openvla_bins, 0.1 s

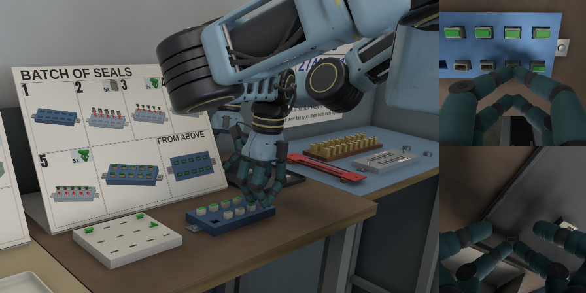R 8 44 1207, -10 99 7, 99 11 -8, 37, tips 19 -26 111, 19 27 111, -19 8 129, -19 -8 129. L 77 99 931, -8 96 27, 73 -13 67, 0, tips 18 7 131, 19 -7 131, -19 -5 130, -19 5 130. Base. Camera 394, 8 -96 -27

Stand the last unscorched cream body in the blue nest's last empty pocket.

128 128 128 128 128 128 83 128 128 128 128 128 128 128 128 128 128 128 128 128 130 129 128 128 128 0 128 128 128 128 128 128 128 128 128 128 128 128 128 128 128
